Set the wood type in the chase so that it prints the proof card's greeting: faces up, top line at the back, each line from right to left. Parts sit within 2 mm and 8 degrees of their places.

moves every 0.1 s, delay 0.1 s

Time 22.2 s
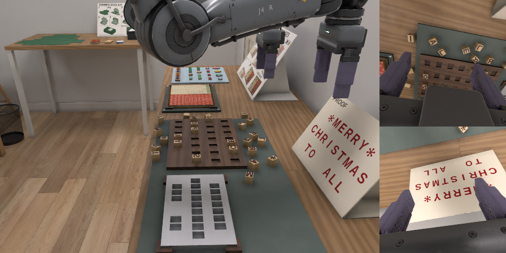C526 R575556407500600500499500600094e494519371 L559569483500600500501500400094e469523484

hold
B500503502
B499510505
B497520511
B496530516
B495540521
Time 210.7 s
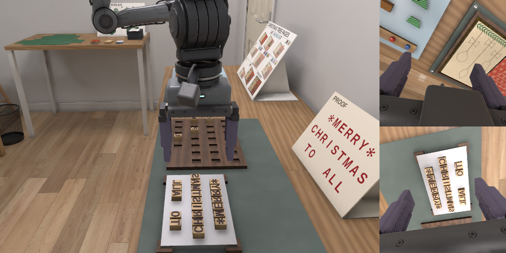C526 R504571363500600500400500499094e490428382 L503584604500600500536500407094e418539574

hold
hold
hold
hold
hold
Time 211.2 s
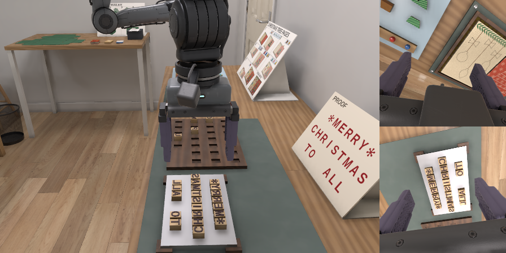C526 R504571363500600500400500499094e490428382 L503584604500600500536500407094e418539574

done
